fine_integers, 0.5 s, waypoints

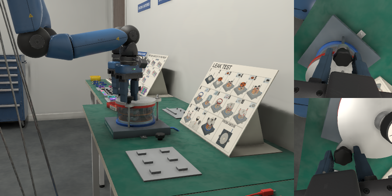R 444 -151 144, 0 0 -100, 89 46 0, 41. L 452 8 146, 0 0 -100, 89 46 0, 41. Base. Camera 146 -1206 342, 32 93 -18, 94 -33 1
44385,-15144,14436,-16324,-26811,23,4100,45228,787,14639,16296,26823,33,4124,0,0,0

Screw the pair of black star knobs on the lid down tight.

44393,-15146,14422,-10589,-29615,4,2300,45231,823,14580,10525,29570,-65,2324,1,2,1
